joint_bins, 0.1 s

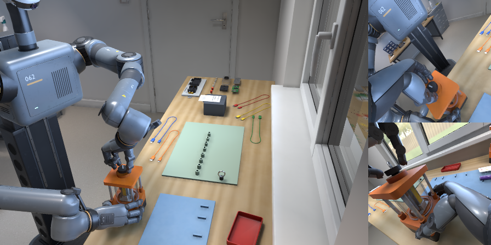R joints 28 53 -43 92 123 -43 -6, 528 -87 59, -39 78 -50, 89 45 0, 92, tips 17 -10 122, 28 98 125, 6 100 125, -17 98 122. L joints 90 13 -74 56 122 -108 -117, 516 -61 196, 0 2 -100, 100 -3 0, 35, tips 17 -21 124, 26 -72 124, 6 -73 124, -13 -40 67. Torso joints 674. Base. Camera 1133 -595 797, -50 71 -49, 83 56 -3

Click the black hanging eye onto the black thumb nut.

128 128 128 128 128 128 128 207 128 128 128 128 128 128 128 128 128 128 128 128 130 131 131 129 130 126 132 75 128 126 128 128 130 128 128 130 128 128 128 128 128 128 128 128
